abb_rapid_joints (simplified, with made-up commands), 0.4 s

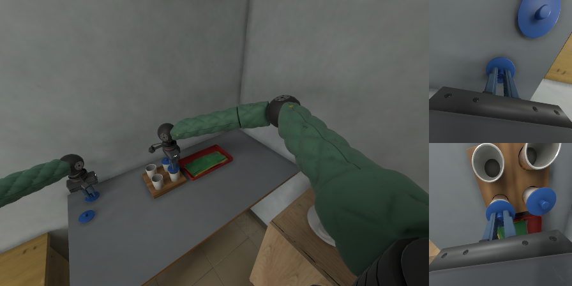R joints 87 30 -106 88 -92 72 -44, 847 -87 116, 0 1 -100, 97 23 0, 14. L joints 74 42 -94 76 81 -72 49, 897 332 24, 0 0 -100, -23 97 0, 14. Torso joints 855. Base. Camera 150 -32 745, 75 -31 -58, -38 -92 1
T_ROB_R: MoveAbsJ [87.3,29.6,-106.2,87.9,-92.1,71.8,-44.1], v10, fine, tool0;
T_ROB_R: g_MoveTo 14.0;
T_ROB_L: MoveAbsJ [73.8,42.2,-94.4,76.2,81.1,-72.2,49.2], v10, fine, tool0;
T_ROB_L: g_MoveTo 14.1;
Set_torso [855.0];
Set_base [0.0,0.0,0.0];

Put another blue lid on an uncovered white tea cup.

T_ROB_R: MoveAbsJ [86.8,29.2,-106.7,87.6,-92.9,71.6,-43.7], v30, fine, tool0;
T_ROB_R: g_MoveTo 10.0;
T_ROB_L: MoveAbsJ [73.8,42.2,-94.4,76.2,81.1,-72.1,49.1], v10, fine, tool0;
T_ROB_L: g_MoveTo 9.3;
